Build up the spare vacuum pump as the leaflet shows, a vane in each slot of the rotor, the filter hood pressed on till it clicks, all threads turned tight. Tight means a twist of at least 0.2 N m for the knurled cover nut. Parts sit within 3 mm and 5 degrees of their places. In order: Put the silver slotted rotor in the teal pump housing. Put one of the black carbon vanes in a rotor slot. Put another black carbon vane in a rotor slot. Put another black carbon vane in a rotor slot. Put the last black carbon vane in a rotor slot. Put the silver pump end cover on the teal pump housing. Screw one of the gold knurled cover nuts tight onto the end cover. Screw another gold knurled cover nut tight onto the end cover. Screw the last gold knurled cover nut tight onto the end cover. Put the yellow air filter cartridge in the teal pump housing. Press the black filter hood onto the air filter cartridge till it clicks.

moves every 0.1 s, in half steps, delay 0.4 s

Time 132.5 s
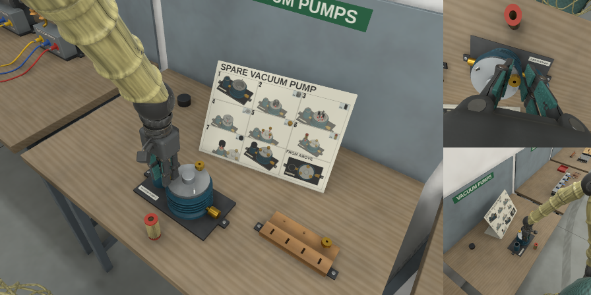C544 R468659391500600499424500565024e443501329

R497498501500512500500
R496498502500526500500
R498498503500530500500
R498500506500532500500e486498514
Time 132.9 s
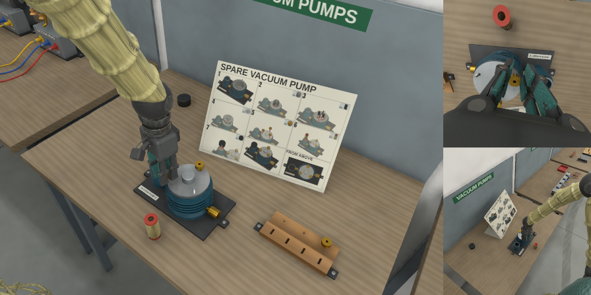C544 R468659391500600500435500576023e439500333

R498500503500522500500
R499500502500510500500
hold
hold
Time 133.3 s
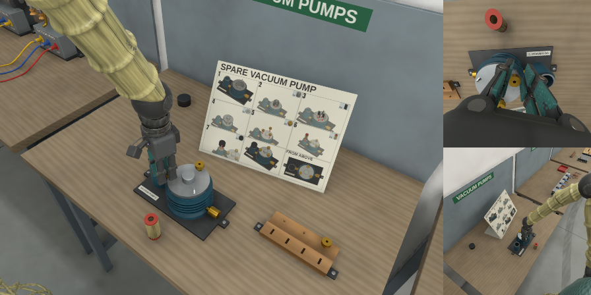C544 R467659392500600500448500586024e436499335

R500500500500504500510
R500500500500504500505
hold
hold
hold
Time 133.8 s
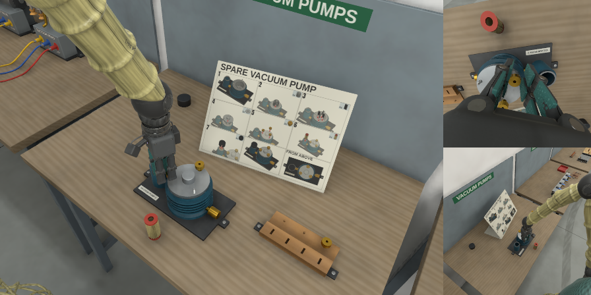C544 R467659392500600500454500589024e435499336

hold
R498486499
R501474498500498500511
R522460493500496500500
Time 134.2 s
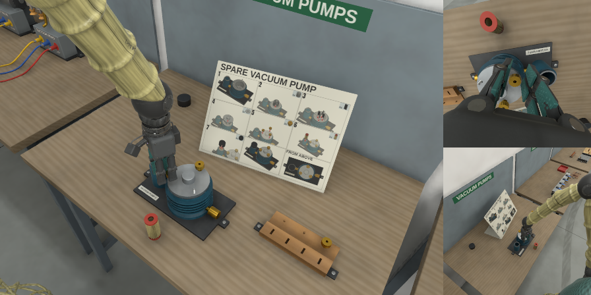C544 R467659392500600500455500589029e435499337

R547454484500492500500
R574464475500490500500
R592478471500488500500
R601490469500488500500e559522448
